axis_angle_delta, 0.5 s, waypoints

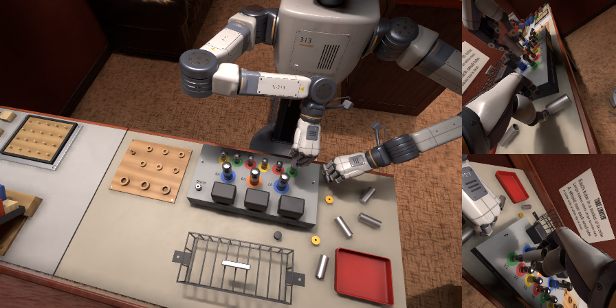R 455 -3 171, 8 -24 -97, 97 26 2, 11, tips 15 29 124, 15 66 125, 7 45 62, -10 43 56, -22 42 51. L 428 137 56, 6 -16 -98, -29 94 -17, 24, tips 15 -20 125, 15 -74 126, 6 -44 74, -10 -40 66, -21 -39 60. Base. Camera 837 -103 854, -45 -14 -88, -23 97 -4

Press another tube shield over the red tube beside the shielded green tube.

right position: 0.0 0.0 -5.5; rotation: 0.46 -0.81 -0.36 0.5; gripper: 0.0; thumb: 0.1 1.1 -0.3; index: 0.1 -1.0 -0.3; middle: 0.0 0.0 0.1; ring: 0.0 0.0 0.0; little: 0.1 0.0 0.1
left position: 0.0 0.0 -4.4; rotation: 0.45 0.59 0.67 0.4; gripper: 2.2; thumb: 0.0 0.0 0.0; index: 0.0 0.0 0.0; middle: 0.0 0.0 0.0; ring: 0.0 0.0 0.0; little: 0.0 0.0 0.0
base: 0.0 0.0 0.0
